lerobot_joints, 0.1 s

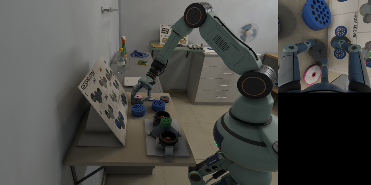R joints 30 38 105 72 57 -84, 503 -87 37, 40 64 -66, 91 -18 38, 58, tips 0 -39 147, 28 16 145, -34 20 147. Torso joints 264. Base. Camera 322 717 499, 18 -87 -46, -98 -21 3
{"j1.pos": 29.6, "j2.pos": 38.0, "j3.pos": 105.3, "j4.pos": 71.9, "j5.pos": 57.1, "j6.pos": -84.3, "grip.pos": 41, "thumb_x.pos": 0.0, "thumb_y.pos": -39.5, "thumb_z.pos": 146.7, "index_x.pos": 27.8, "index_y.pos": 15.9, "index_z.pos": 145.4, "middle_x.pos": -34.0, "middle_y.pos": 20.4, "middle_z.pos": 146.8, "t1.pos": 264.4, "forward.pos": 0.0, "left.pos": 0.0, "turn_left.pos": 0.0}

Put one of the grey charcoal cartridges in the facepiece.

{"j1.pos": 29.6, "j2.pos": 36.7, "j3.pos": 105.6, "j4.pos": 71.3, "j5.pos": 57.4, "j6.pos": -83.2, "grip.pos": 32, "thumb_x.pos": 0.0, "thumb_y.pos": -36.9, "thumb_z.pos": 146.4, "index_x.pos": 31.1, "index_y.pos": 18.1, "index_z.pos": 145.9, "middle_x.pos": -32.0, "middle_y.pos": 17.4, "middle_z.pos": 146.8, "t1.pos": 264.5, "forward.pos": 0.0, "left.pos": 0.0, "turn_left.pos": 0.0}
